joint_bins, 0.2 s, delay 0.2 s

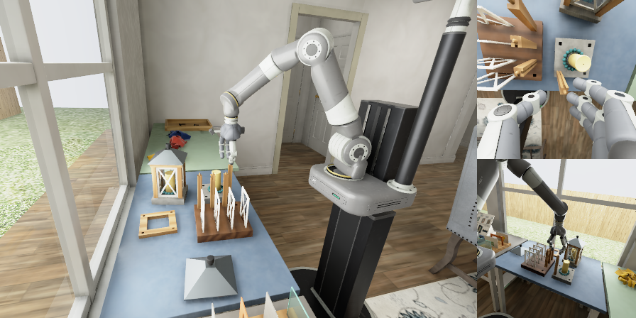R joints 12 24 -37 109 -1 59 23, 423 -359 254, -3 -6 -100, -9 -99 6, 38, tips 0 -31 176, 30 38 178, 0 30 179, -30 39 178. Torso joints 796. Base. Camera 771 648 665, -34 -87 -36, -94 34 6

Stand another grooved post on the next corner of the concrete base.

117 123 131 138 136 113 144 67 128 129 128 128 126 128 128 127 128 128 126 128 128 128 128 128
